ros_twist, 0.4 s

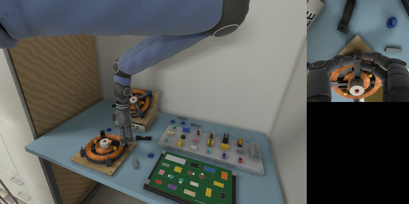R 588 -217 41, -4 -2 -100, -61 -79 4, 17, tips 0 -21 159, 15 18 160, -15 18 160. Base. Camera 87 -697 583, 76 48 -44, 54 -84 1

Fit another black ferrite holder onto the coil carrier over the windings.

twist: {linear: {x: 0.000, y: 0.000, z: 0.000}, angular: {x: 0.00, y: 0.00, z: 0.00}}
gripper: {position: 0.025}
thumb: {thumb_x: 0.000, thumb_y: -0.021, thumb_z: 0.004}
index: {index_x: 0.000, index_y: 0.025, index_z: 0.007}
middle: {middle_x: 0.000, middle_y: 0.021, middle_z: 0.005}
cmd_vel: {linear: {x: 0.000, y: 0.000}, angular: {z: 0.000}}
